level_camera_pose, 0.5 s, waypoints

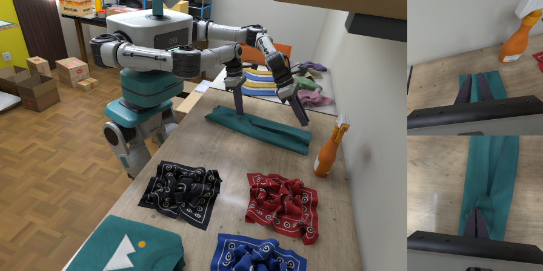R 209 569 995, 27 95 -13, -43 0 -90, 2. L 438 514 860, 58 77 -27, -43 0 -90, 20. Base. Camera 1466, 5 58 81, 100 -9 0
R552642499527595487457500410002 L609628465558577473457500410020 B500500500

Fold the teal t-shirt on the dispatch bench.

R551640497527595487457500410000
